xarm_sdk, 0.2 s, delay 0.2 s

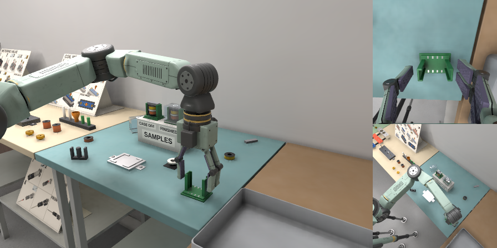R 548 -371 47, 0 0 -100, 5 -100 0, 80. Base. Camera 33 -707 397, 77 55 -32, 58 -81 0
arm.set_servo_cartesian([547.6, -370.9, 47.0, 179.9, 0.2, 2.7])
arm.set_gripper_position(566)
base.move(0.0, 0.0, 0.0)

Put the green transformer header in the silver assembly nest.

arm.set_servo_cartesian([547.8, -370.9, 45.5, 179.9, 0.1, 2.7])
arm.set_gripper_position(283)
